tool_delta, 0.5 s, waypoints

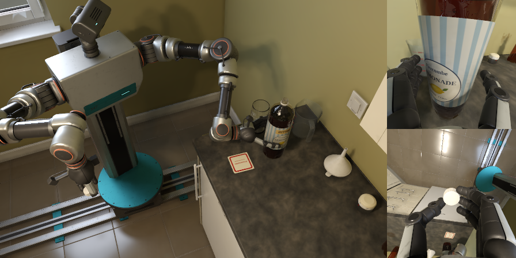R -366 942 558, 0 100 0, -58 0 81, 22, tips 0 -20 145, 23 18 146, 0 20 147, -23 16 146. L 299 1114 914, 99 10 4, 4 0 -100, 116, tips 0 68 146, 23 -67 147, 0 -67 147, -23 -67 147. Base. Camera 1250, -3 76 65, 100 4 0

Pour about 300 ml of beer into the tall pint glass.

R500500500500500500485t500504499i500499500m500495498r500499500 L499500536500500500501t500501498i500500499m500500499r500500499 B500500500
